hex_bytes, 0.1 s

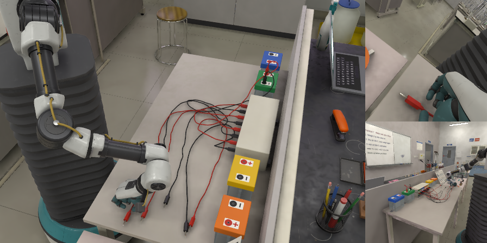R -173 1004 671, 0 100 0, -96 0 29, 10, tips 18 29 106, 18 65 107, 6 44 74, -10 40 66, -22 39 60. Base. Camera 1019, 0 67 74, 100 0 0

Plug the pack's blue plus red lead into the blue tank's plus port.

80781183F800800800F1B8007DE80A7F382280A80080080D7F380081A80080081A800800800
